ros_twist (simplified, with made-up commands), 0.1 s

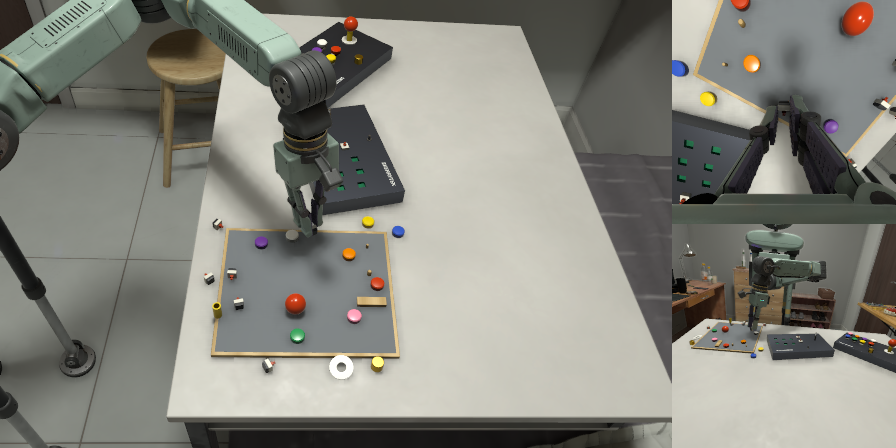R 727 -86 67, 6 -14 -99, -91 -42 0, 13. Camera 649 -707 789, 13 64 -76, 99 -11 7

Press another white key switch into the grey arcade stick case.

twist: {linear: {x: 0.086, y: 0.100, z: 0.031}, angular: {x: 0.58, y: 0.22, z: -0.37}}
gripper: {position: 0.008}
